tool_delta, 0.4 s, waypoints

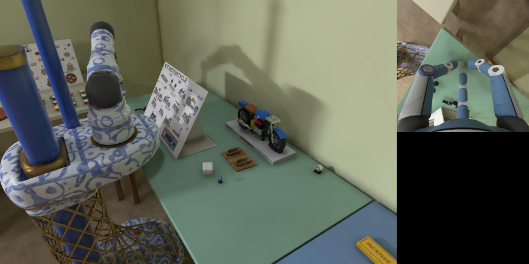R -473 635 1369, 0 100 1, 78 0 62, 24, tips 0 -20 147, 17 10 147, -17 10 147. Base. Camera 674, -2 54 84, 100 3 0

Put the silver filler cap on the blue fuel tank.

R499499503500500500499t500500500i500500500m500500500 B500500500
